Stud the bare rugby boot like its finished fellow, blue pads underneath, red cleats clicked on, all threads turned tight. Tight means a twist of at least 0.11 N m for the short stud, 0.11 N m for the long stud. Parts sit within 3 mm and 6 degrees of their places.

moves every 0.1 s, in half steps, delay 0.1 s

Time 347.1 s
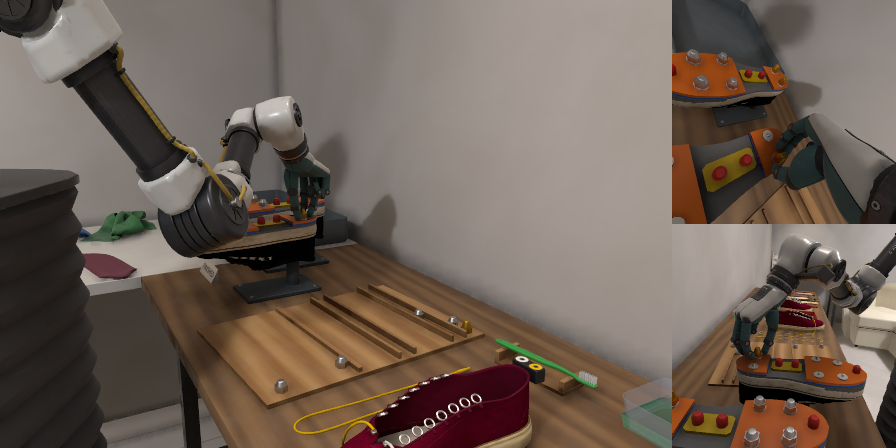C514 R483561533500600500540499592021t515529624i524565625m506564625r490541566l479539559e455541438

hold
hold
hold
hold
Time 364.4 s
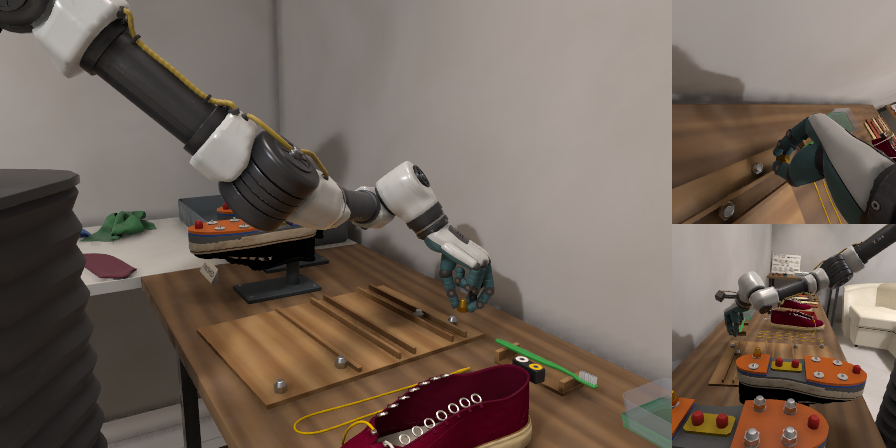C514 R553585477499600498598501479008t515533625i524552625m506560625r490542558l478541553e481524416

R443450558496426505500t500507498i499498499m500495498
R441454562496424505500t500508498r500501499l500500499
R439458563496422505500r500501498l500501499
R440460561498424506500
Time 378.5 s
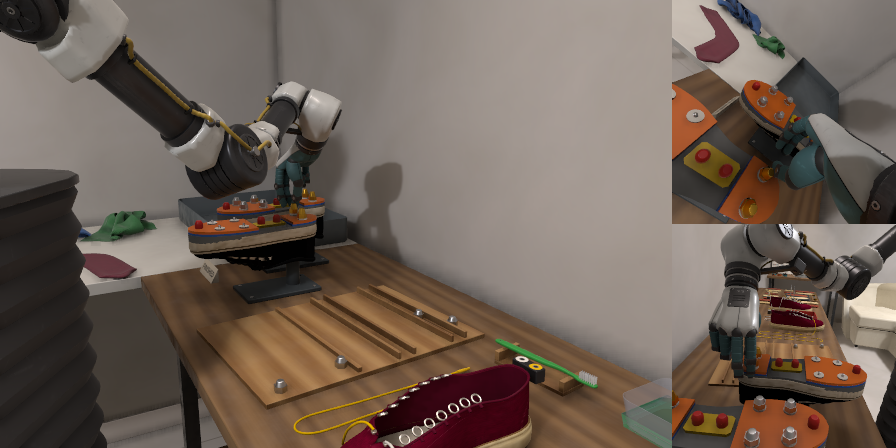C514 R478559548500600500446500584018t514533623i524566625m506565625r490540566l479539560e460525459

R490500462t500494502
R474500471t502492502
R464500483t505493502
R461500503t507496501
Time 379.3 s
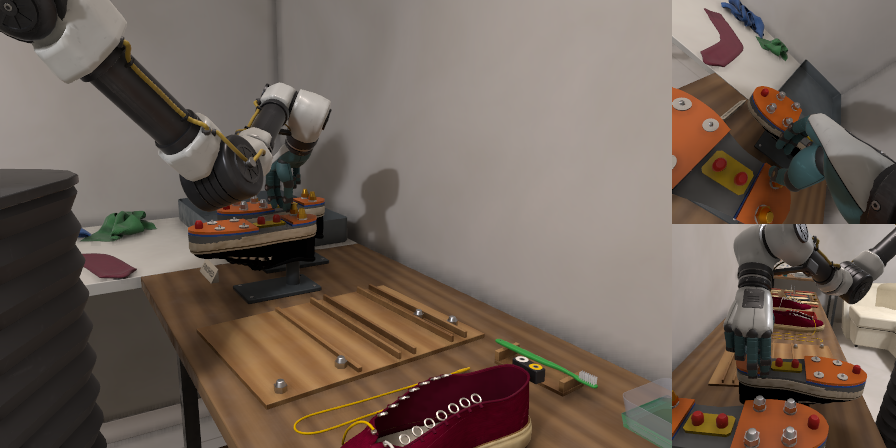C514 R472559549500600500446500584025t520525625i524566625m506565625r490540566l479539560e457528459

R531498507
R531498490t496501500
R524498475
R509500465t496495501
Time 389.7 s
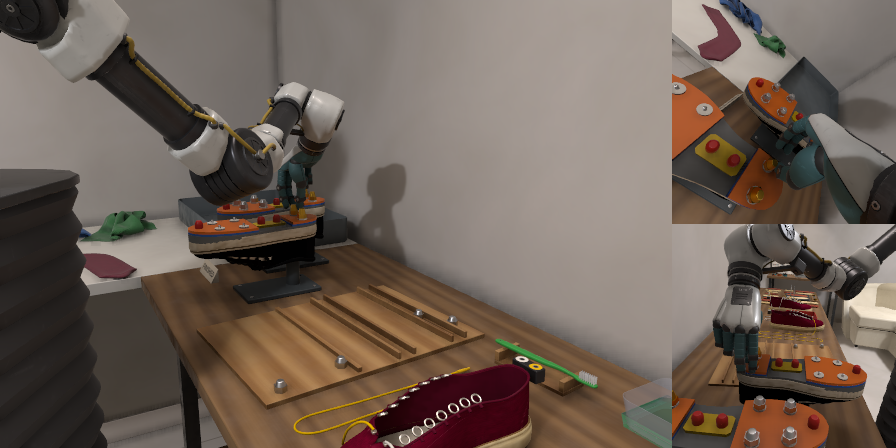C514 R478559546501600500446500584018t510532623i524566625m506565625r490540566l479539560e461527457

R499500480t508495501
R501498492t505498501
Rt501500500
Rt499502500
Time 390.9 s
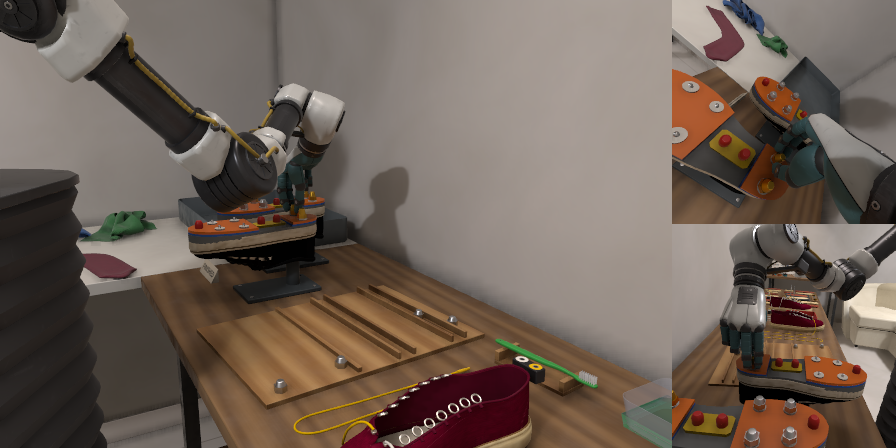C514 R478560543500600500446500584013t515530625i524559625m506557625r490540566l479539560e463528452

Ri500496501m500495500
Ri500496500m500500499
Rt500504500i499499500m500498499
Rt501513497i498496498m500494497r500500498l500501498
Rt502517495i498494497m499492496r500500497l501500497
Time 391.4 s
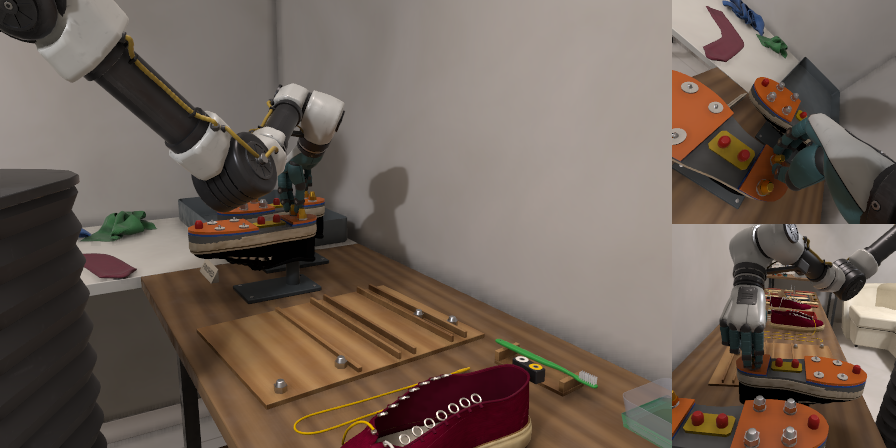C514 R478560543500600500446500584011t515530624i524557626m506555625r490540566l479539560e463528452

R499498497500502500500i498493496
R499498497500534500500t502515496i499491497m499490496r500500497l501500497
R497498497500574500500m500491497r500500497
R497500497500600500500t502516495i498490497l500500497
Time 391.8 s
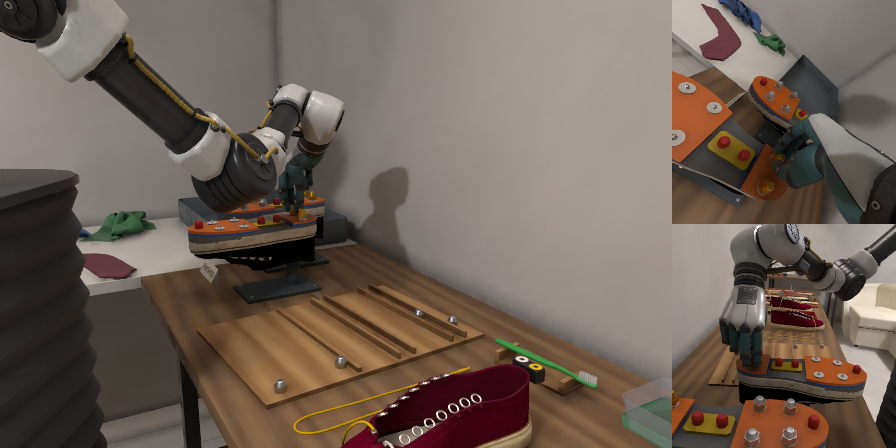C514 R479560543500600500459500591007t515533624i524556625m505554625r490540562l479539556e461531449

R497500497500612500500t503519493m500489494r500500497l500500498
R495502496500616500500t504518493l500500498
R494502498500618500500r500501497l500501498
R494502498498620499500t506519493i498491496m498487493
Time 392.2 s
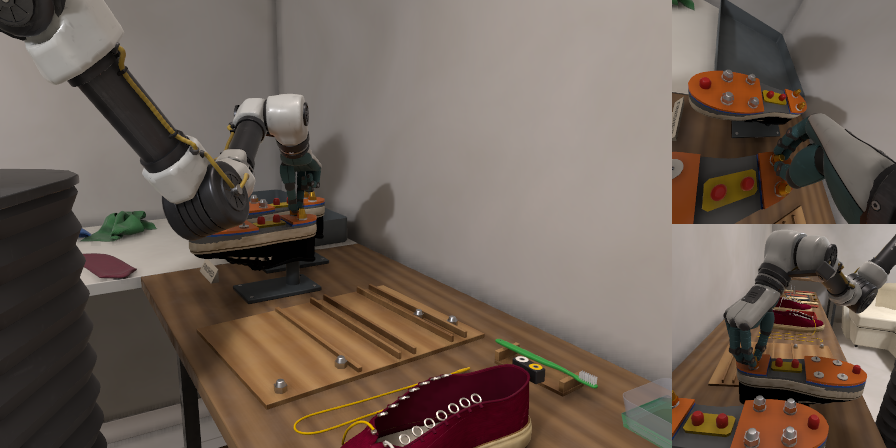C514 R479559543500600500535500594006t512534623i523554625m507555626r490540559l479539553e446540449

R494502498498620499500t507520493m498486493
R494502498498622499500t508520493r499501499l500501499
R495502496498620499500
R492502497499620502500t512520493i499495498m497484492r500501499l500501499
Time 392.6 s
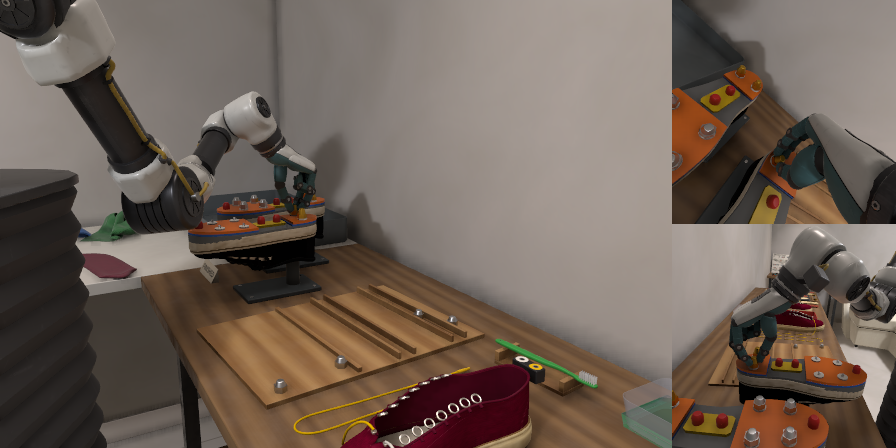C514 R479559543500600501588500547005t509534623i523552624m508556626r490541557l479540552e434538459

R492502497499620502500
R492502497497612501500t515520493r500501499l500501499
R494502500498594499500i498495498m503490494
R498504499497584501500t515516494i497493497m503494496r499501499
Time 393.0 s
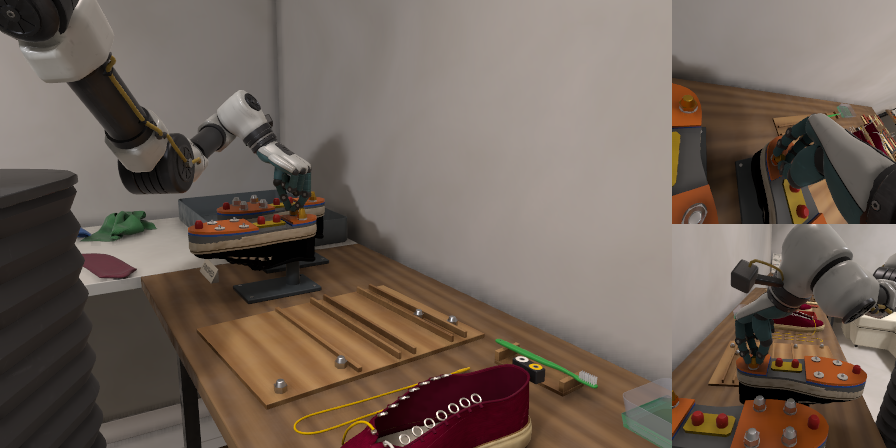C514 R478559542500600501595500468000t509538622i524552624m502549624r490542557l478541551e429525475

R498504499499566502500
R501504498499538502500
Rt512514495i496490496m502490495
hold
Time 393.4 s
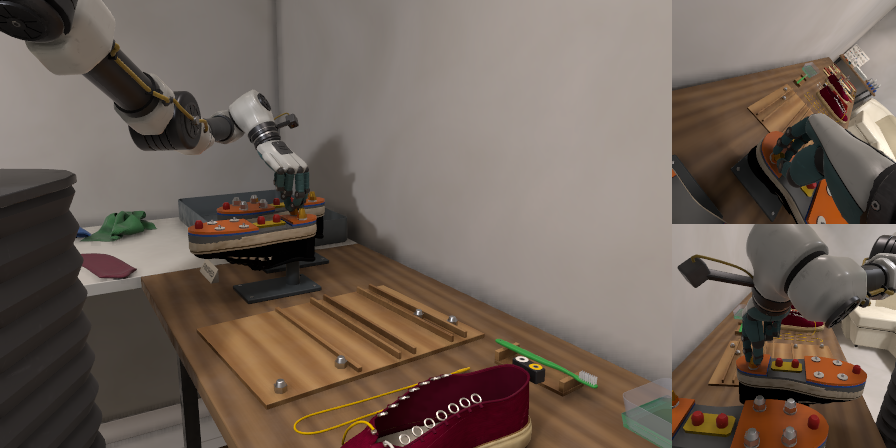C514 R478559542500600500572500431000t511539622i525554625m503553625r489543556l478542551e431511485

hold
Rt510511496i497490496m500492496
Rt503505499i499496499m500497499
Rt499500500i500501500m499502500
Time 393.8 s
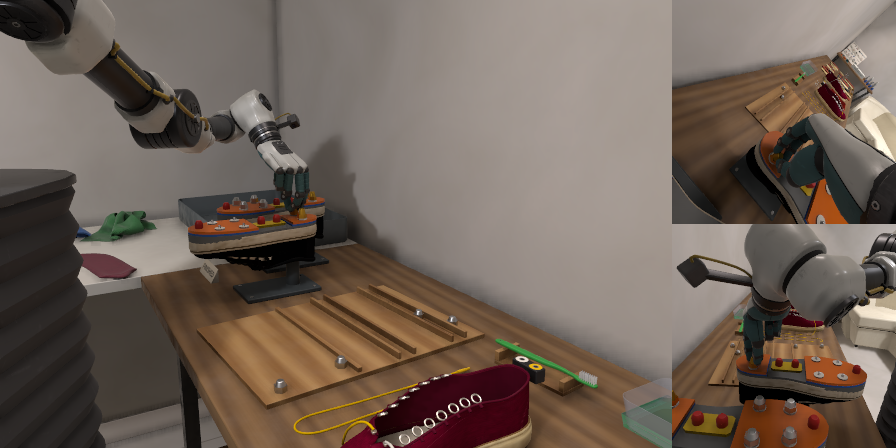C514 R478559542500600500572500430001t512538622i524555625m505552625r489543556l478542551e431511485

Rt500498500i501503500m500504500
Rt501496500i500505500m499506500
Rt503492501i500509500m500512501r500498503l500499501
Rt505491501i500509500m501513501r500498506l501498505
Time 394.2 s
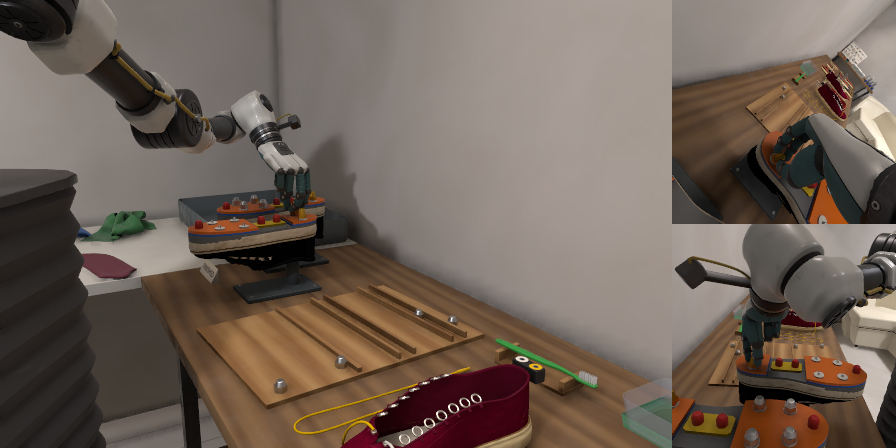C514 R478560542500600500571500430009t511534623i525559625m504556624r489543556l478542551e431510485

Rt504492501i499505500m501511500r500499505l500498504
R499496497501496498500t502499501i499500500m502511501r500500503l501498506
R499496496501472498500t500502501m503510502r500500502
R499498496500444500500l501500504
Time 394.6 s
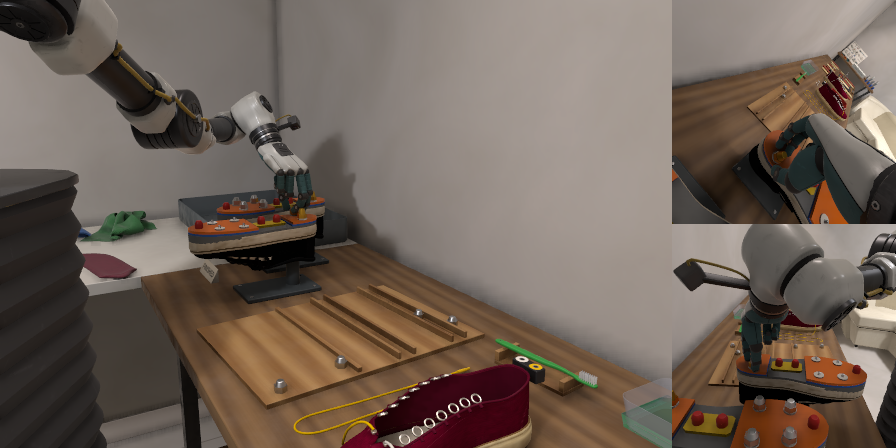C514 R478560543500600500573500432023t515527624i524565625m505564623r490541561l478539556e430513484

R499500496500424500500t500502500m503507502r500500502l501500502
R497496497500408500500m501499501r500500502
R494496498500396500500m499495500r500500502l500500501
R496496499500390500500m498494499r500500502
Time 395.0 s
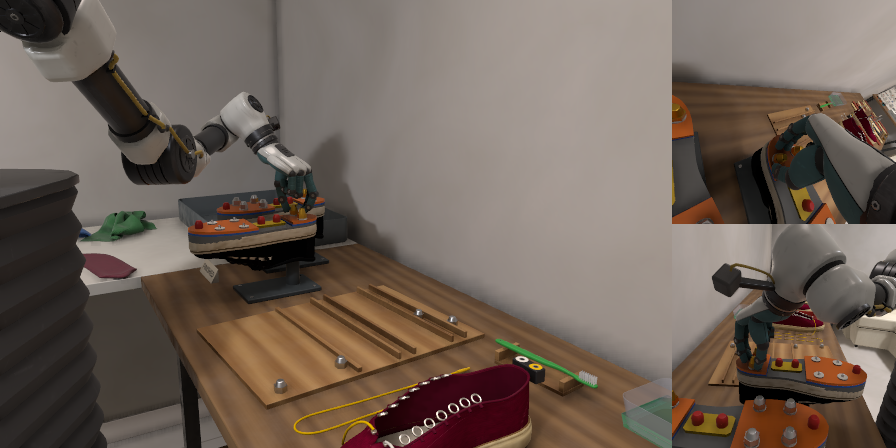C514 R479560543500600500596500472024t515529624i524564625m508571626r490541564l479539559e429526474

R498496499501388498500m499496499
R498496499501388498500
R496496499500392500500m500499500
R496496499500430500500
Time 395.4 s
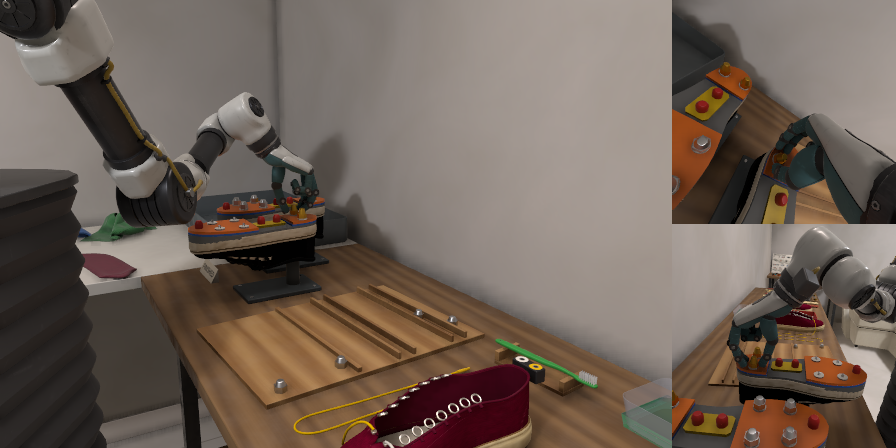C514 R478560543500600500583500556021t515529624i524564625m507565625r490541565l478539560e436540455

hold
hold
hold
hold
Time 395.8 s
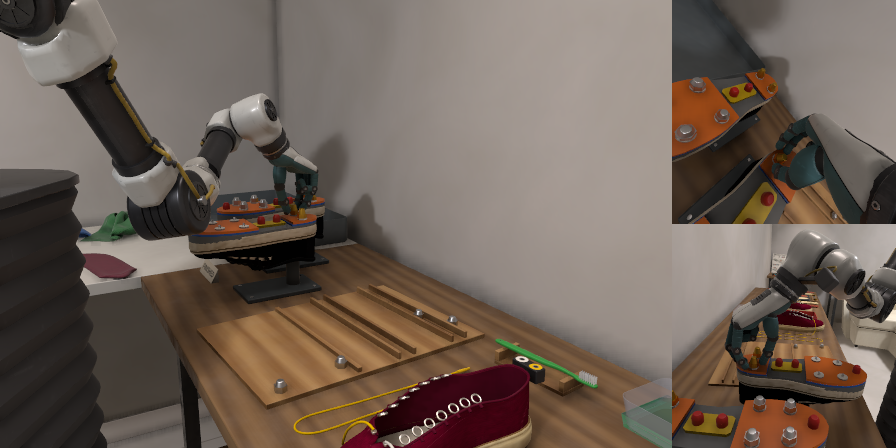C514 R478560543500600500569500573020t515529624i524564625m507565625r490541565l478539560e438540453

R499496497t500504500i500496500m500495500
hold
Rt500504500i500496500m500495500
Rt500499500i500495500m500495500
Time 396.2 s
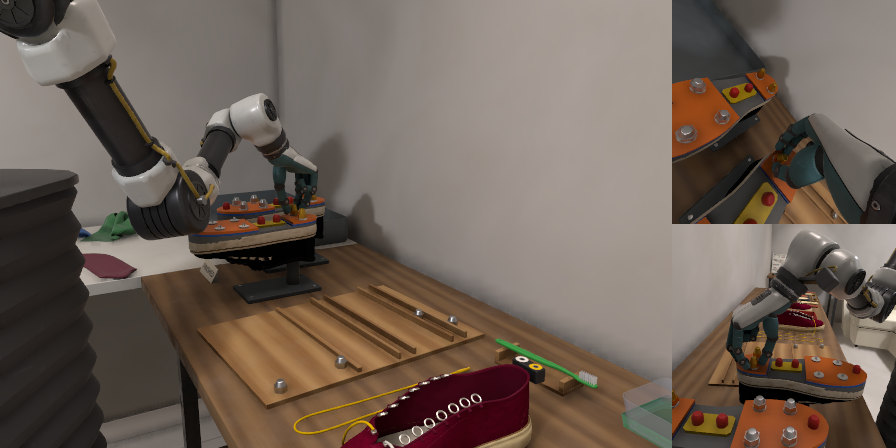C514 R478560543500600500569500573015t515531625i524561625m507561625r490541565l478539560e438540453

Rm499500500
Ri500495500
Ri500495500m500501499
Rt500502500i500499500m500499500
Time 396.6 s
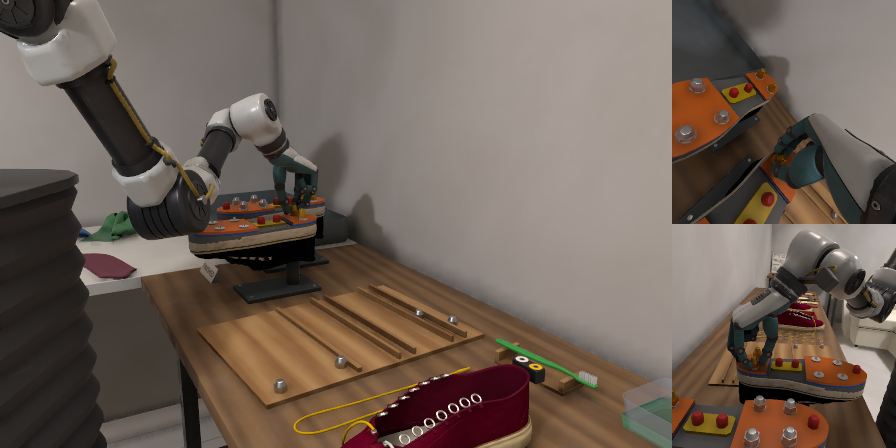C514 R478560543500600500569500572014t515530625i524557626m506560626r490541565l478539560e438540453

Rt500509498i499497499m500496499r500500499l501500499
Rt501512497i498496498m500494498r500500497l501500497
R499498497500524500500t501512496i498495497m500494497
R499498497500568500500t500513496i498493497m500493497r500500497
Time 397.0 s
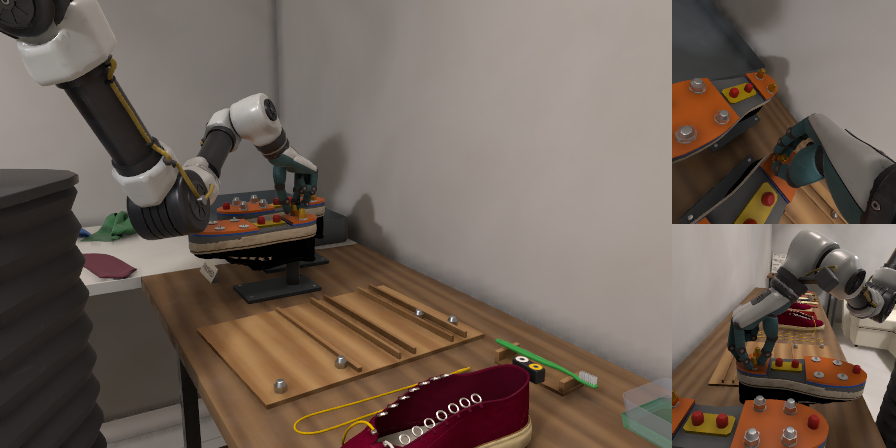C514 R478560543500600500570500572010t516533624i524556626m506559625r490541564l479539558e438540453

R499498497500604500500t500514496i499492497m499493497r500500497l501500497
R499500497500616500500t501514496m499492497
R499500496501616498500t504515495m499489495r500500497
R500500494498616499500t506518494m499486494r500501497l500500498
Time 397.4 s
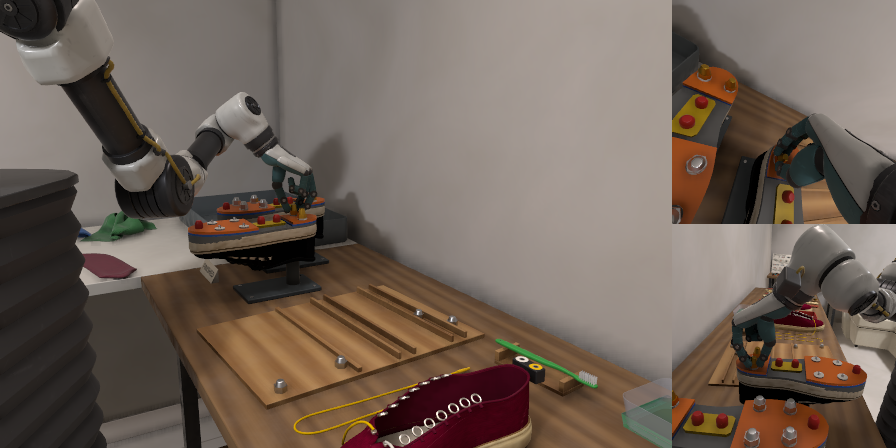C514 R478560543499600500600501510008t511534624i524552624m506561626r490540560l479539555e430535464

R500500494498604499500t508519493i498495498m500486493l500500498
R500502494498588499500t511520493i498495498m500484493r500501498l500501498
R498502493500574500500t512518494i498497499r500501498
R499504491499568502500t512512497i499501501m499485493l500501499
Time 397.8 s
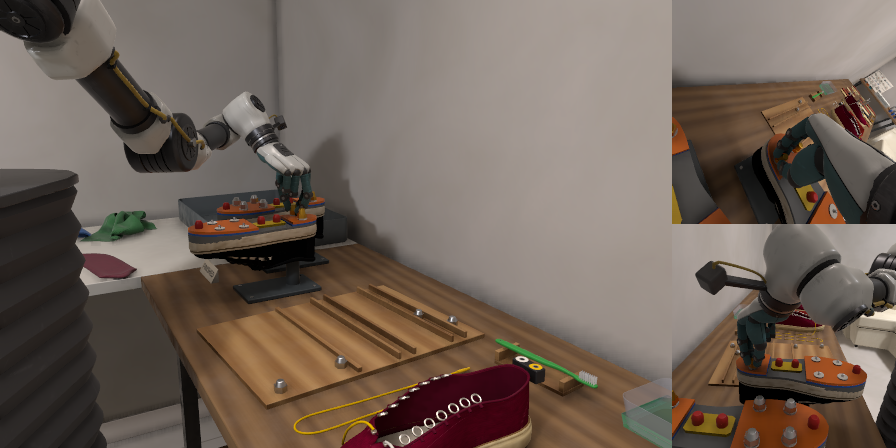C514 R479560543501600501584500445003t509537622i523549623m507562626r490541558l479540553e429520479

R497502490499546502500m498483492r500501499l500501499
R493502489497520501500t507513495m497482491
hold
Rt500515494i499494497m498484492
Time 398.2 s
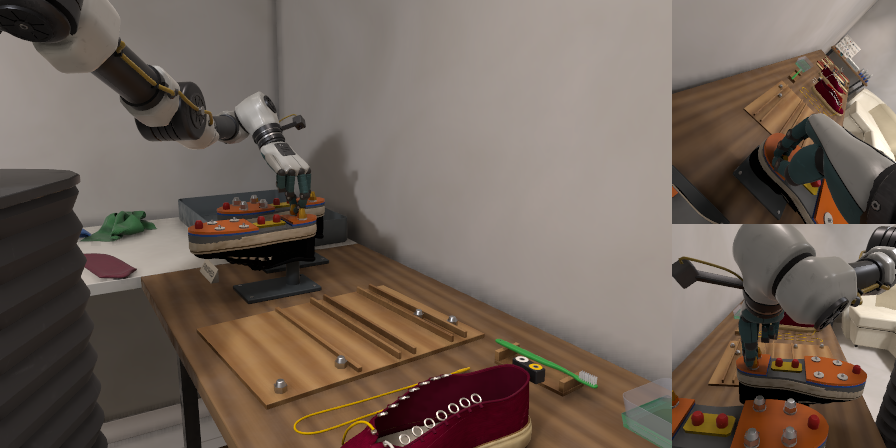C514 R480560542501600500566499425000t522539622i522550624m505556624r490542556l478541552e431507487

R491504497501500503500t495511496i500496498m501492497
Rt494507498i500498499m502495499r500500501l500500501
hold
Rt494505499i499499500m500496499r500500502
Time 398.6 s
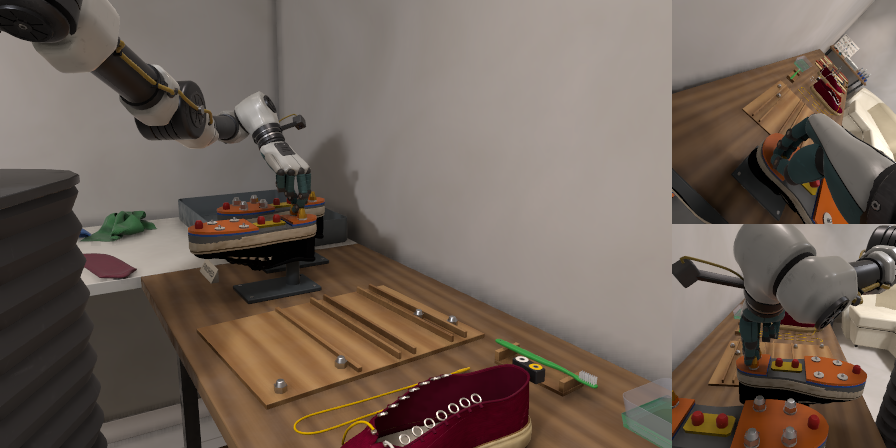C514 R479559542502600500566499425000t523540623i523551624m506557624r490542557l478541552e431507487

Rt493500500i500503501m500500499r500500503l501500502
Rt493493501i501509501m500505500r500499504l501498505
Rt493490502i501512501m500507501r500498507l500499504
Rt492489502i501512501m500507502
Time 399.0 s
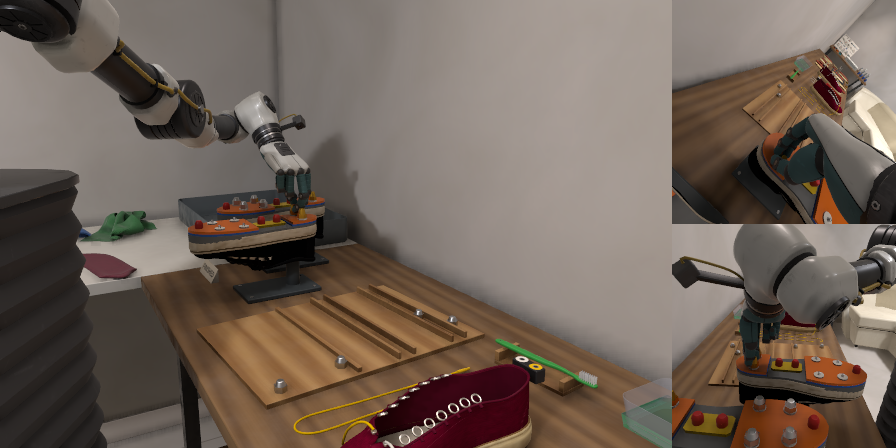C514 R479560543501600500566499425010t520535623i524559625m506560624r490541562l479539556e431507487

Rt493491501i500506500m500506502l500500502
Rt497496500m500506502r500500502
Rt500500499i500499500
Rt501502500m500506502l500500501
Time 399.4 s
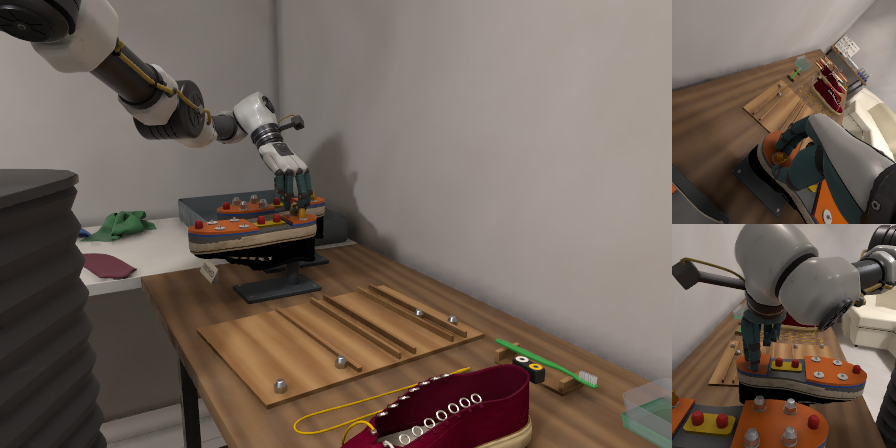C514 R479560543501600500566499425020t514528624i524565625m506562625r490540566l478539558e431507487

R498502495m500507502
R498500495501490503500
R498502495501466503500l501500501
R498502495499446502500m500508502
R499502496500434500500
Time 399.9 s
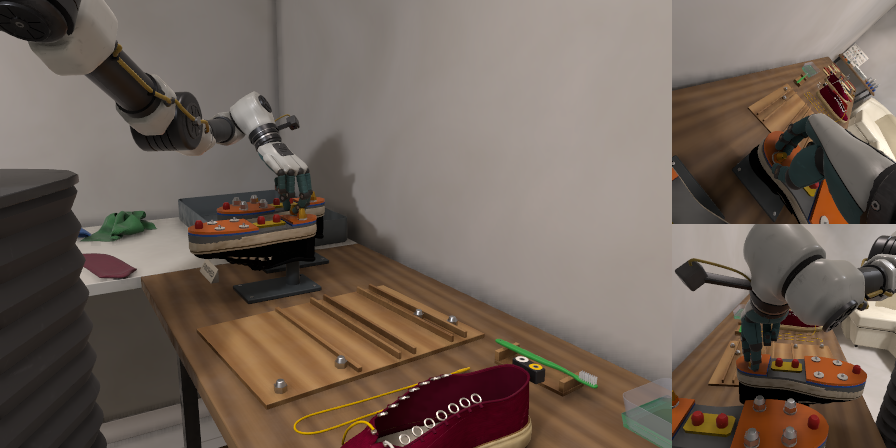C514 R478560543500600500579500439020t515529624i524564626m506564625r490540566l479539559e430515482

R499500496502420501500
R499500497502400501500m500499500
R496498499500390500500m500496499
R496498499500384500500m500495499
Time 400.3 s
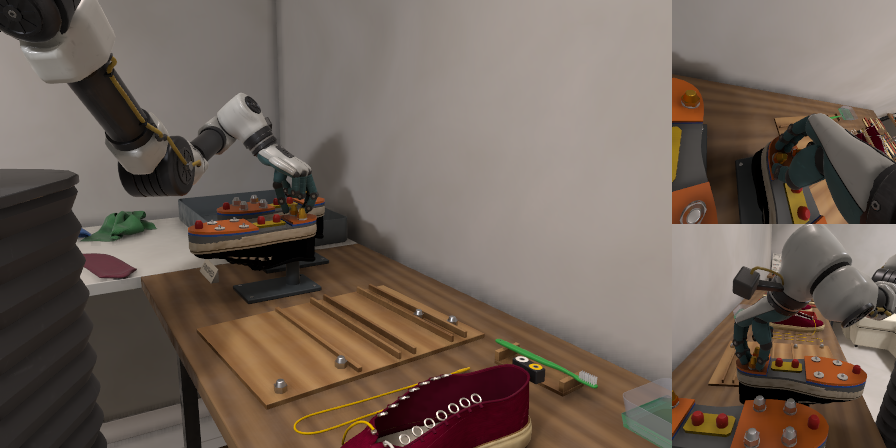C514 R479561542500600500600500499022t515529624i524564626m506568626r490540566l479539560e429532468

R496496499500382500500
R499496497501380498500
R498496499503410499500
R496496499502454501500
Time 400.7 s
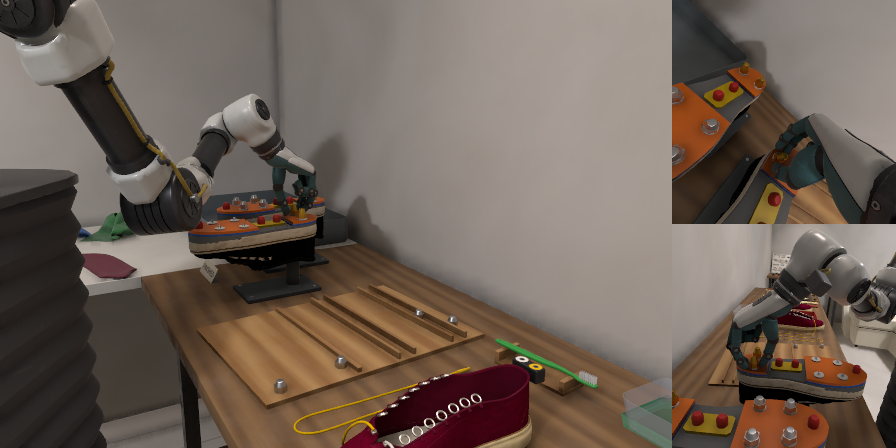C514 R478561542501600500573500569020t515529624i524564626m506565626r490540566l479539560e437540454

hold
hold
hold
Rt500505500i500494500m500494500
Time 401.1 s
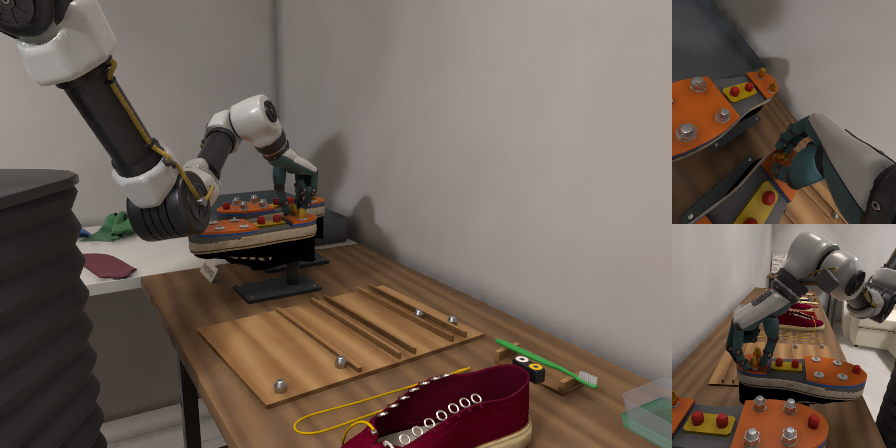C514 R478561542500600500569500573020t515529624i524564626m506565626r490540566l479539560e438540453

hold
Rt500505500m500494500
Rt501509497i499496498m500496498r500500499
Rt502523490i498490495m499490494r500500497l500500498
Rt504532485i497485494m499485492
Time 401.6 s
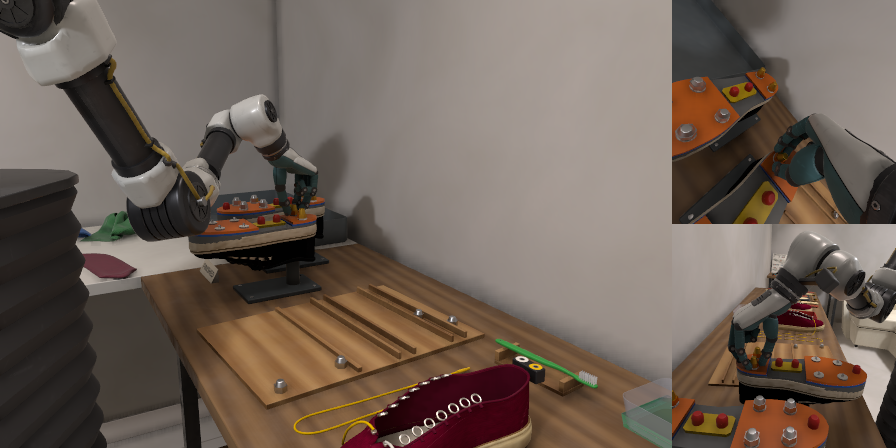C514 R478561542500600500569500573012t515533625i524558625m506560626r490540566l479539560e438540453

R501496498500510500500t502525490i498489496m499488494r500500497l501500497
R501496498500550500500t501525489i498489496m500486493r500500497
R501496496500592500500t500529487i497487495m500484492l501500498
R501498498498614499500t501531485m499483491r500500497l500500498
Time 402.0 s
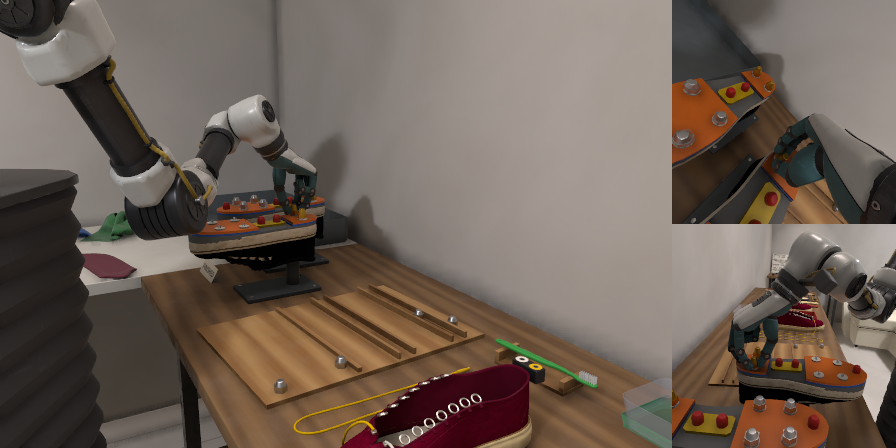C514 R478561543499600500583500556008t516535623i524555624m507561625r491540562l480540556e433539458

R501498496498618499500t502526489i498492496m498484492l500500498
R502498494498616499500t506526489i498494497m497485493r500500497l500500498
R501496492498614499500t508523491i499497498m499486493r499500497l500500498
R500496489498596499500t509521492i499498499m499486494l500501498
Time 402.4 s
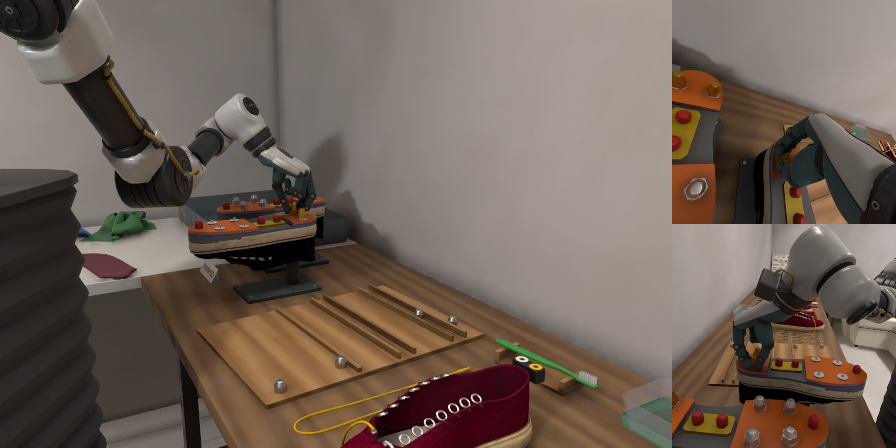C514 R478561543500600501598500479007t510535623i523553623m506562626r491540559l479540554e429526475

R499496491498578499500m499484492r500501498l500501498
R499496491500570500500t511520493i499499500
R498496489499558502500t512519493i499500500l500501499
R498496489499532502500t513520493r499502499
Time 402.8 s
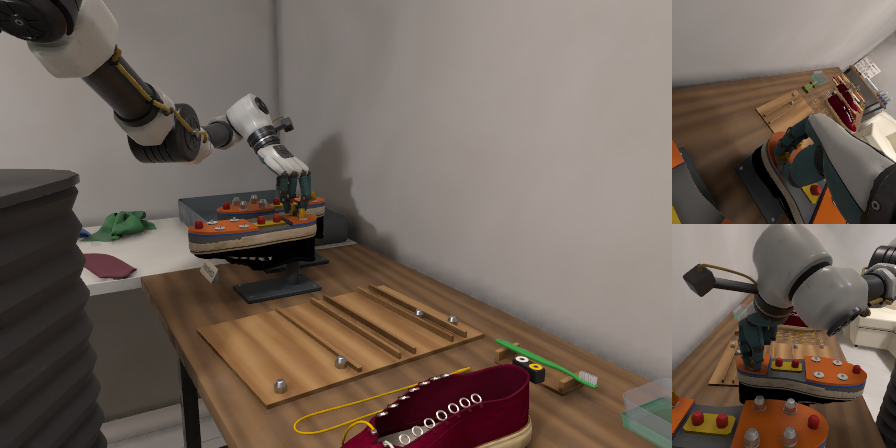C514 R479561543501600501573500432006t508536623i523551623m505562625r491541557l479541552e431510485

R496498488497512501500t514520493m500487494l500501499
Ri500502501
hold
R496498488t512516495m500489495r500501500
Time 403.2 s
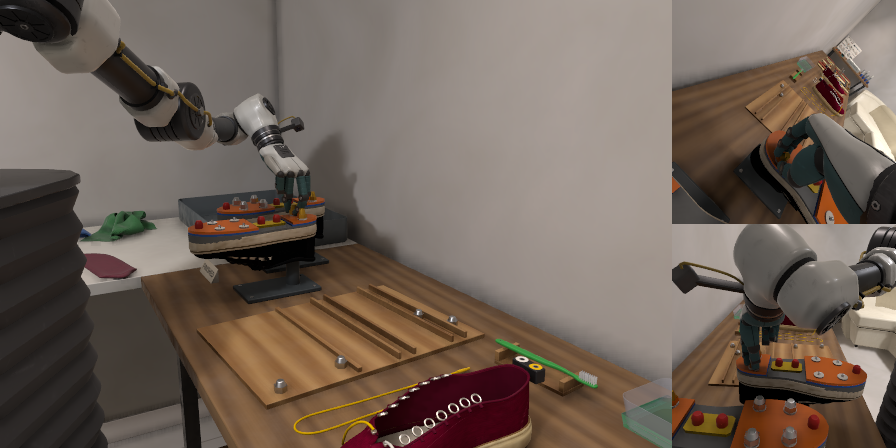C514 R479561543501600500567499426006t508536623i523551623m506562626r490542556l478542551e431507487

Rt504506499i499500500m500495498
Rt499499500i500501500m500501500r500499500
Rt499497500i500503500m500503500r500499500
R496498488t500496500i500505500m500505500
hold
